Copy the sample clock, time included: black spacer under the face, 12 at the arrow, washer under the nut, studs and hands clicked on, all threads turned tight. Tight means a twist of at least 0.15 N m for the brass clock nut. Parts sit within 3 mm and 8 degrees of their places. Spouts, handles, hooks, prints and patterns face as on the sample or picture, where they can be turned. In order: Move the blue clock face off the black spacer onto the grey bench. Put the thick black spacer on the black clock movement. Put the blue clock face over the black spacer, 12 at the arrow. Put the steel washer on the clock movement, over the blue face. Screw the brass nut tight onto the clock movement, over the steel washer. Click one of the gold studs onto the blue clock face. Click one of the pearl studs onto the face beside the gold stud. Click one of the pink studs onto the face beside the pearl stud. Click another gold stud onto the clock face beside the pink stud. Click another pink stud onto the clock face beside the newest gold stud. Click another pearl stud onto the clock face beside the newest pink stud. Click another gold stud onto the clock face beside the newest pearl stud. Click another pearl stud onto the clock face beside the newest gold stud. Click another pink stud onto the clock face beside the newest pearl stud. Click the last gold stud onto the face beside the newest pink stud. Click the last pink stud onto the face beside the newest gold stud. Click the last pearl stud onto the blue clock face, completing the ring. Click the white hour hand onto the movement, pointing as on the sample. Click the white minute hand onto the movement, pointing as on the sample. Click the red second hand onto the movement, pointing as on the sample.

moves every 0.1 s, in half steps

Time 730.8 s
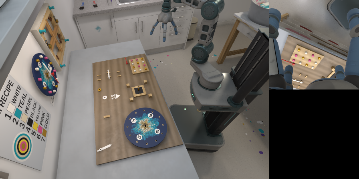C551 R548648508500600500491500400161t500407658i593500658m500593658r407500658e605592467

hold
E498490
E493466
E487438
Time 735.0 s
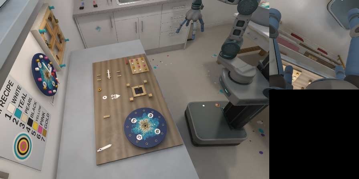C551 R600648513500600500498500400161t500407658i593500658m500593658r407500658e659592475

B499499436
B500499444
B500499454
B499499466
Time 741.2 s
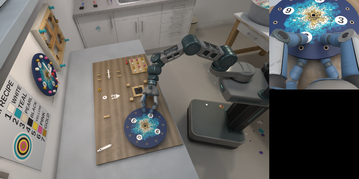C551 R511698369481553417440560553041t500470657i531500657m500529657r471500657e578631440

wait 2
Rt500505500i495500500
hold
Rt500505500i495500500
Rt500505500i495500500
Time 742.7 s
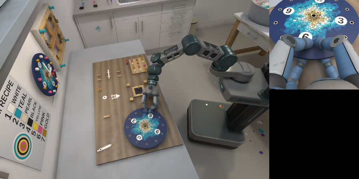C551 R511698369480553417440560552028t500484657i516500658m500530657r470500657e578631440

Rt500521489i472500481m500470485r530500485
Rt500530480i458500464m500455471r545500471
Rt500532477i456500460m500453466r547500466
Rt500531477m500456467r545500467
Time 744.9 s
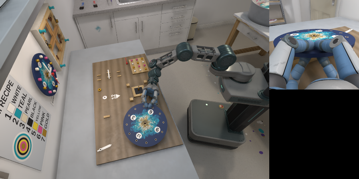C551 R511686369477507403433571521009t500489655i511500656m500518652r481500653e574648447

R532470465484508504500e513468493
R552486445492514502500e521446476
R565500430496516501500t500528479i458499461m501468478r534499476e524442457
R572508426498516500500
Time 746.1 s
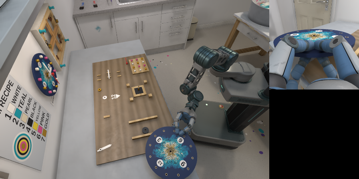C551 R551687325445501416441571539009t500489655i511500656m500518652r481500653e589628407

R569508421496518501500t501529478i458498459m502469479r533498477
R567508421496518501500t501529478i458498459m502469480r533498477
R567508421498518500500t501529478i458498459m502469480r533497478
R561506431499516502500i457498458m502470480r533497477
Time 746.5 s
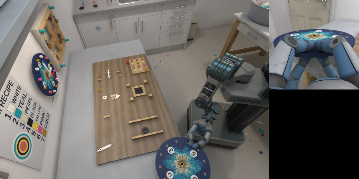C551 R565689309436501424446571546009t500489655i511500656m500518652r481500653e599628381

R548504444499512502500i457498458m502470480r533497477
R527502466496508501500i457498458m502470481r533497478
R511500485t501529477i457498457m502470480r533497478
Rt501529477i457498457m502470481r533497478
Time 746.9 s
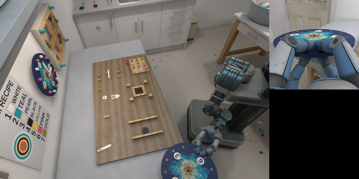C551 R570690303432501426449571548009t500489655i511500656m500518652r481500653e606630368

R498496500499502502500t501529477i457498457m502470481r532497478
Rt501529477i457498457m502470481r532497478
Rt501529477i457497457m503471482r532497479
Rt501529477i457497457m503471482r532497479
Rt501529477i457497456m503471482r532497479
Rt501530477i456497456m503471482r532496479
R500496498t501530476i456497455m503471482r532496479
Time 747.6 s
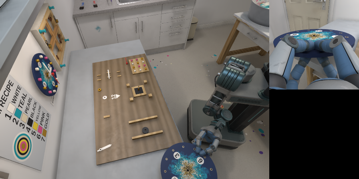C551 R570690303432500427449571549009t500490655i511500656m500518652r481500653e606630368

Rt501530476i456497455m503471482r532496479
Rt501530476i456497455m503472482r531496479
Rt501530476i456497455m503472483r531496480
Rt501530476i456497455m503472483r531496480
R500500500t501530476i456497455m503472483r531496480
R502514501501500498500t501530476i456497454m503472483r531496480
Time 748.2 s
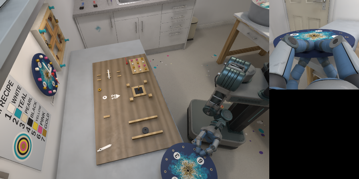C551 R570690303432500427449571549009t500490655i511500656m500518652r481500653e606630368

R505528503507500494500t501530476i456497455m503472484r531496481e500502492
R503528503509500494500t501530476i456497454m503473484r531496481e500498494
R502516501507500494500t501530476i456497454m503473484r531496481
R500508498505500495500t501530476i456497454m503473484r531496481
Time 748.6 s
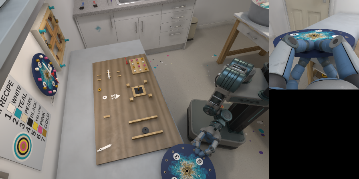C551 R571695304432508427452570552009t500490655i511500656m500518652r481500653e606630367

R498506492505500495500t501530476i456497453m503473484r531496481e511484501
R498508492505500495500t501530476i456497453m503473484r531496481e530474505
R506510499507498494500t501530475i456497453m503473484r531495480e551466512
R507514504512498491500t501530475i456497453m504473484r531495480e580448513
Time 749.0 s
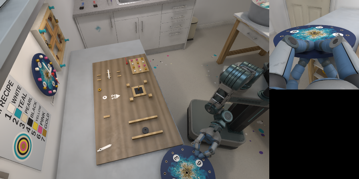C551 R571697302433513427454570555010t500490654i511500655m500518652r481500653e611626368

R502514510515500486500t501529477i458498458m503474485r530497482e594444511
R501512510516502483500t500515490i476498483m502487493r515498492e584452505
R499514511517504485500t500499500i501500500m500500499r500500499
R498512507515502486500t500497500i502500500m500502499r498500499
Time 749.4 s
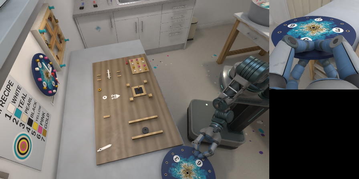C551 R571700303435527429461568562012t500489654i512500656m500520654r479500654e627617369

R499512502515502486500t500496500i504500499m500503499r497500499
R499510502515502488500t500487502i514500501m500508501r492500501
R500506502514502488500t500484502i517500501m500511502r489500502
R498506500514500488500t500486502m500513503r487500503
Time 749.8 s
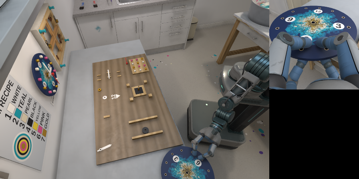C551 R571703303437539433467565569033t500477656i523500656m500529655r471500655e634613369

R498508500514500488500t500495501i506500501m500512503r488500503
R500508500512500489500i501500501m500509502r491500502
R502510500512500489500t500501501i499500501m500506502
R502508501510500491500m500498501r502500501
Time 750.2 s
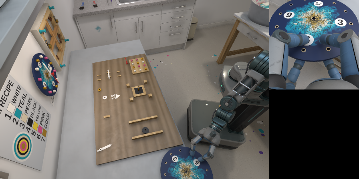C551 R571705304441550437473561574050t500472657i529500657m500541658r459500658e636611369

R505504503m500491500r509500500
R505502505m500488499r513500499
Rm500489499
hold
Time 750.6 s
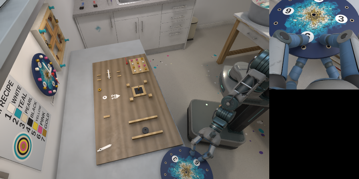C551 R571706304442553438474560576040t500472658i528500658m500531658r469500658e637610369

Rm500497500
hold
R503498503r501500500
R514498515
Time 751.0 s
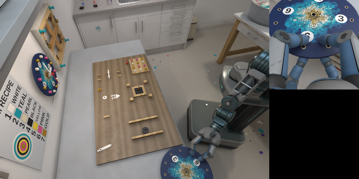C551 R572706305442553438474560576038t500472658i528500658m500529658r471500657e637610369

R525494527503500497500
R525478527512500489500
R519460520522500480500
R512444514532500471500
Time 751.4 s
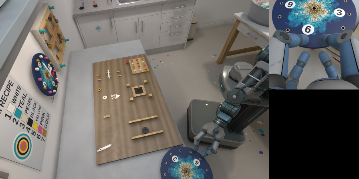C551 R577701310448564444479554582037t500472658i528500658m500528658r472500657e644603374

R507434511537500466500t500496500i504500500m500504500r496500500
R502432514539500465500
R494442526535500468500
R480464551525496477500
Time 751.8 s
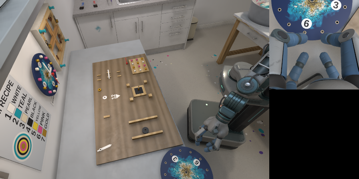C551 R578690313463585461488537592044t500468658i531500658m500532658r469500657e650598378

R466486577515492488500
R458498595513490493500
R456500602513490493500
R452502603512488491500
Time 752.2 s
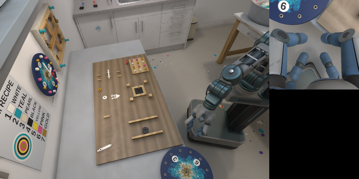C551 R570688332472591469485528595045t500468658i532500658m500532658r468500657e644597385

R452502603512488491500
R452502603513488493500
R454502603513490493500
R454502603513490493500
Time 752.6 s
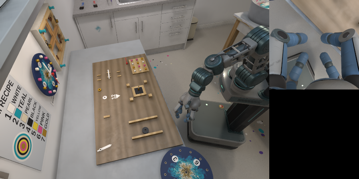C551 R559689356480595475477520595045t500468658i532500658m500532658r468500657e635597393

R454502603513490493500e456510530
R454500603511488493500e456512530
R454502603511488493500
R454502604513490493500
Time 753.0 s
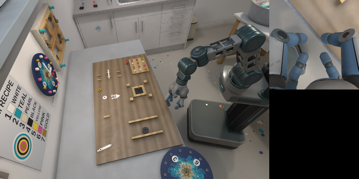C551 R550689378487598482470514594045t500468658i532500658m500532658r468500657e625599400

R454502603513490493500
R453500601513488493500
R454502603513488493500
R454502603513490493500
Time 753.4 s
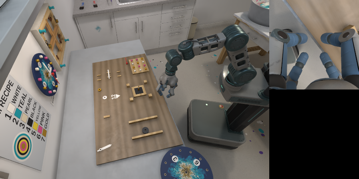C551 R541689397493599489463508593045t500468658i532500658m500532658r468500657e614602408

R455502600513490495500
R457502600513490495500
R459502591511490495500
R467500572509492496500
